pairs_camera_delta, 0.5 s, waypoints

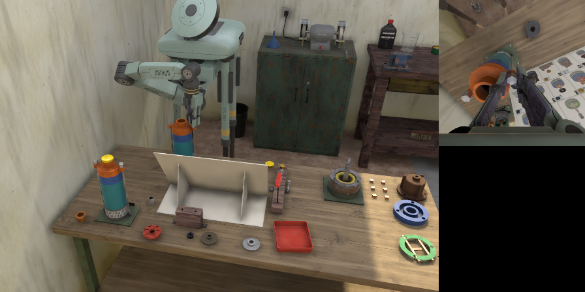R -120 -113 1785, 1 85 53, 80 32 -51, 18. Base. Camera 1142, 0 -85 -53

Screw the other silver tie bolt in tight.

position x=+1 y=+2 z=-2 rotation rx=+0.2 ry=+47.9 rz=+30.1 grip=-10 | base forward=+0 left=+0 turn_left=+0.0
